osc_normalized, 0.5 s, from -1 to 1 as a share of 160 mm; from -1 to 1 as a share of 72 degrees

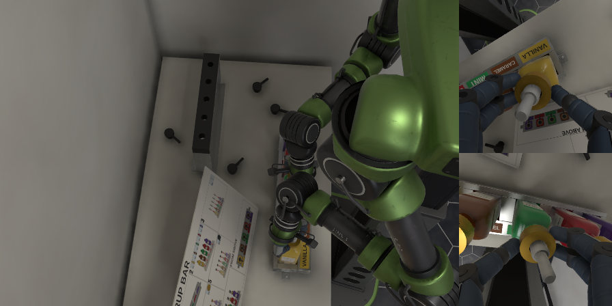R 179 53 195, 8 -14 -99, 50 -85 16, 31, tips 0 -25 145, 12 24 146, -12 24 146. L 145 225 194, -20 -9 -98, 35 92 -15, 31, tips 0 24 145, 12 -25 146, -12 -24 146. Base. Camera 176 617 1548, 13 -39 -91, -96 -29 -1

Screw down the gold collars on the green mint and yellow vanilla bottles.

[0.009, 0.005, -0.001, 0.002, -0.002, -0.440, 0.74, 0.000, -0.014, 0.006, 0.000, 0.015, 0.007, 0.000, 0.014, 0.001, 0.006, -0.001, 0.002, 0.000, -0.003, -0.253, 0.73, 0.000, 0.016, 0.009, 0.000, -0.009, 0.003, 0.000, -0.007, 0.003, 0.000, 0.000, 0.000]
